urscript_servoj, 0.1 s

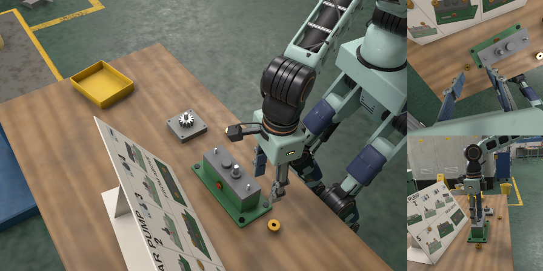R joints -20 43 7 65 -6 72 32, 595 245 149, 1 -1 -100, -8 -100 1, 62. Torso joints 331. Camera 926 619 840, -29 -60 -75, -89 45 -1
servoj([-0.3452, 0.7565, 0.1242, 1.1337, -0.0997, 1.2512, 0.5505])
rq_move(141)
set_torso([0.331])

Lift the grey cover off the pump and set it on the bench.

servoj([-0.3443, 0.7399, 0.0188, 1.1480, -0.0245, 1.2545, 0.9252])
rq_move(129)
